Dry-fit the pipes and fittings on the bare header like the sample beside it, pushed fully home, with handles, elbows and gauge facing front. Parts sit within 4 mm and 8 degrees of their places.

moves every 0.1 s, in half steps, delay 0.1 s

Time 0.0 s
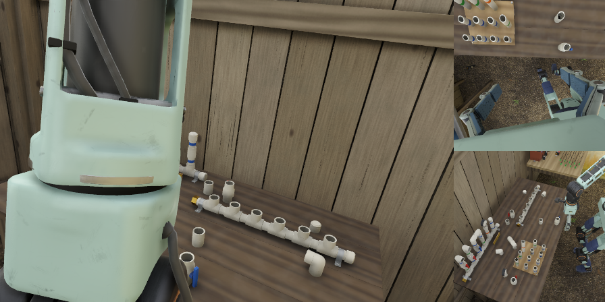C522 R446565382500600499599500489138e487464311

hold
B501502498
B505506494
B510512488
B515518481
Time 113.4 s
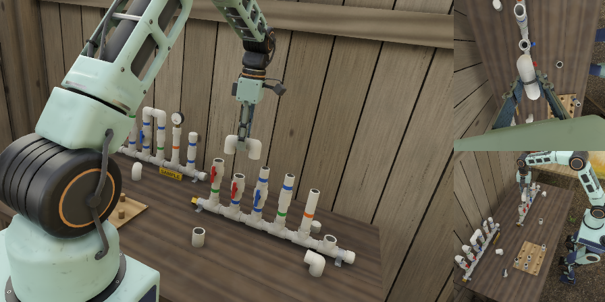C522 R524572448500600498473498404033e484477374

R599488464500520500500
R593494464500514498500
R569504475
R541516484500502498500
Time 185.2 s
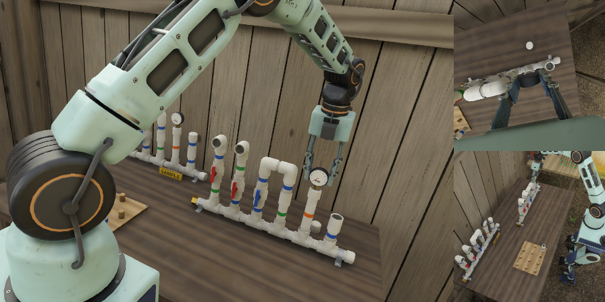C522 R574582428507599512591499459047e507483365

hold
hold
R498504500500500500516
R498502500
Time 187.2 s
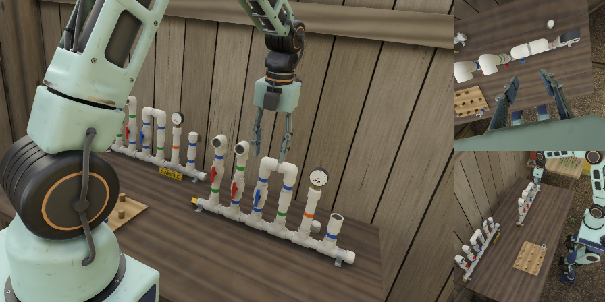C522 R534569425506599509591498459056e482467354

R396504490496500504496
R396504492496500504500
R396504492
R396504492496500502500
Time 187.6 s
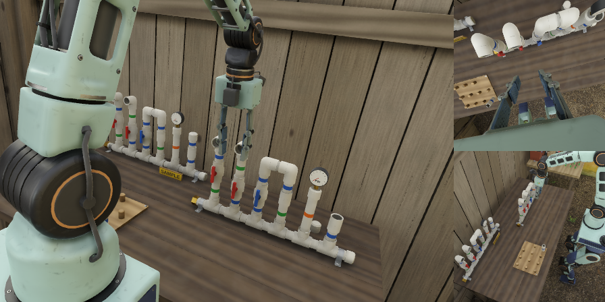C522 R511570423505600507591498459049e472463348

R398504490
R394504490496500504500
R396504492496500504497
R396508492
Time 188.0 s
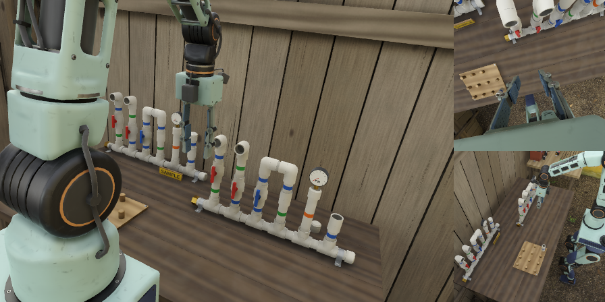C522 R488571421504600504591498459049e465461342

R396514492496498502500
R396518490
R398524492496500504500
R400532492
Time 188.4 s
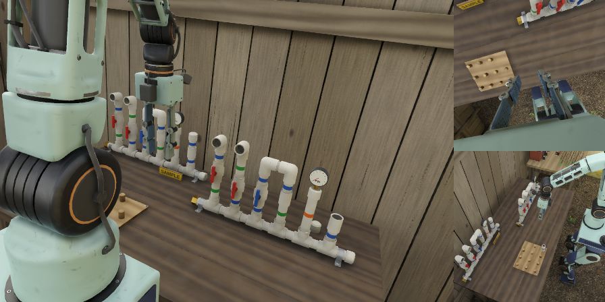C522 R465574419504600502592497460046e461460341

R404540494498500502500
R410550494496500502500
R416562493496500504500
R430574495
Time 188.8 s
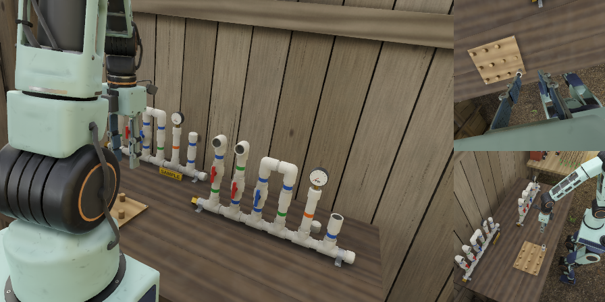C522 R444584417503600499591497459046e460462347

R440582494498500502500
R456590496
R472590499500500502500
R486574499
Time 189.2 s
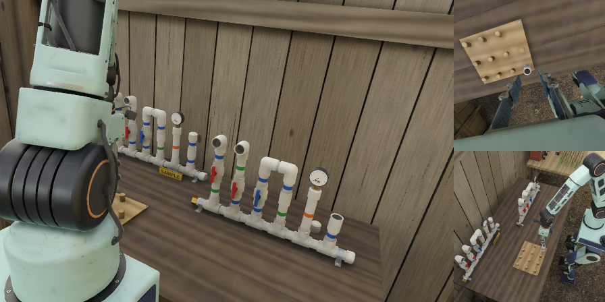C522 R432603416502600497591497459046e458467363

R494552500
R498530500
R502516500500500502500
R502506500
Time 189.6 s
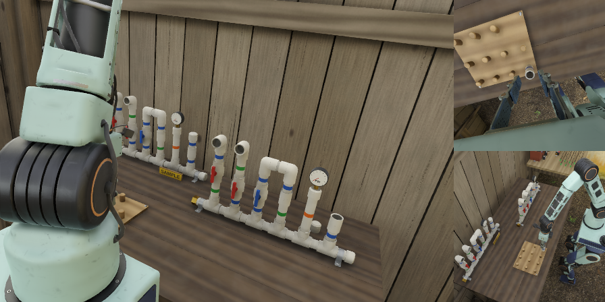C522 R431613416501600498591498459046e456472373

hold
hold
R500514496
R502532494
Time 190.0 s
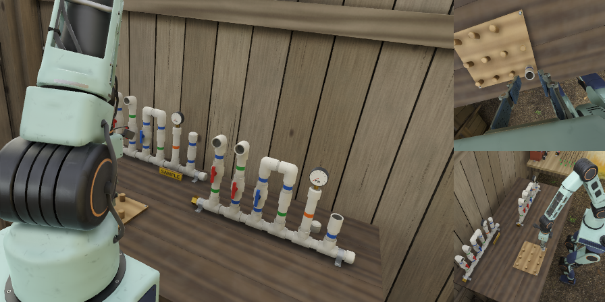C522 R431614416501600498591498459046e456472373

R502546496
R500548500
R500536500
R498522500500500500468
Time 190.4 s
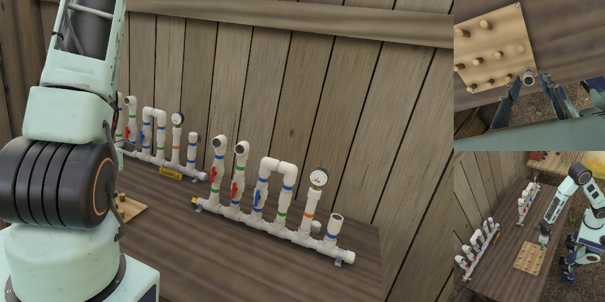C522 R431623415501600497591498459046e454476380

R500506500
hold
R500496500
R500492500
